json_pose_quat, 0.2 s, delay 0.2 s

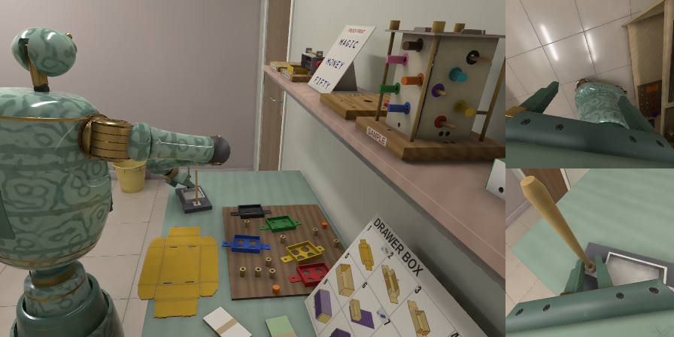R 516 -183 842, 68 -19 -71, -27 -96 0, 20. L 371 179 725, 0 0 -100, 0 -100 0, 110. Base. Camera -586 -897 1482, 85 34 -40, 38 -92 4
{"right": {"position": [0.516, -0.183, 0.842], "rotation": [0.052, 0.915, -0.123, 0.380], "gripper": 0.020}, "left": {"position": [0.371, 0.179, 0.725], "rotation": [0.000, 1.000, 0.000, 0.000], "gripper": 0.110}, "base": [0.000, 0.000, 0.000]}

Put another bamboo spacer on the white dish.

{"right": {"position": [0.487, -0.175, 0.880], "gripper": 0.023}}
